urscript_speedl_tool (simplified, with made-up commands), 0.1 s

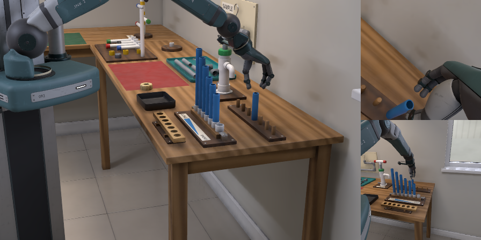R 257 470 1644, 0 100 0, 96 0 27, 34, tips 15 22 124, 24 71 125, 7 71 125. Base. Camera 1408, 0 34 94, 100 0 0

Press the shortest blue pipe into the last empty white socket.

speedl(in_tool([0.000, 0.000, 0.000, 0.00, 0.00, 0.00]), a=5)
rq_move(164)
set_thumb([0.000, 0.000, 0.000])
set_index([0.000, 0.000, 0.000])
set_middle([0.000, 0.000, 0.000])
set_base([0.000, 0.000, 0.00])
